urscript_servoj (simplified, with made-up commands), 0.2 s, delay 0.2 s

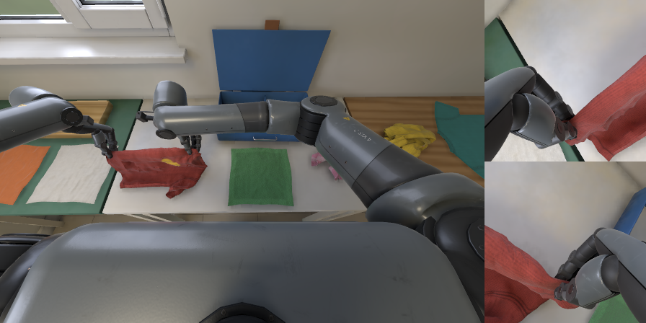R joints 72 7 -75 88 63 -90 92, 423 193 118, -50 -1 -87, 87 1 -50, 0, tips 15 38 124, 24 52 125, 6 54 126, -13 48 121. L joints -10 100 -12 114 88 -60 22, 408 472 120, -50 -1 -87, -87 -1 50, 0, tips 16 -36 125, 24 -51 125, 6 -52 126, -13 -48 121. Torso joints 671. Base. Head 0 63. Camera 113 1 625, 45 0 -89, 0 -100 0
right: servoj([1.2497, 0.1252, -1.3170, 1.5359, 1.0948, -1.5658, 1.6071])
right: rq_move(255)
right: set_thumb([0.015, 0.038, 0.124])
right: set_index([0.024, 0.052, 0.125])
right: set_middle([0.006, 0.054, 0.126])
right: set_ring([-0.013, 0.048, 0.121])
left: servoj([-0.1731, 1.7424, -0.2063, 1.9812, 1.5350, -1.0470, 0.3882])
left: rq_move(255)
left: set_thumb([0.016, -0.036, 0.125])
left: set_index([0.024, -0.051, 0.125])
left: set_middle([0.006, -0.052, 0.126])
left: set_ring([-0.013, -0.048, 0.121])
set_torso([0.671])
set_base([0.000, 0.000, 0.0000])
set_head([-0.0018, 1.0989])

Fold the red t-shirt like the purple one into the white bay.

right: servoj([1.2378, 0.0817, -1.3449, 1.3726, 1.0782, -1.4823, 1.5105])
right: set_thumb([0.021, 0.073, 0.108])
right: set_index([0.022, 0.034, 0.116])
right: set_middle([0.006, 0.039, 0.119])
left: servoj([0.0585, 1.5090, -0.3751, 1.8570, 1.3687, -1.1676, 0.3649])
left: set_thumb([0.021, -0.072, 0.108])
left: set_index([0.022, -0.030, 0.115])
left: set_middle([0.006, -0.041, 0.120])
set_base([0.000, 0.000, -0.0003])
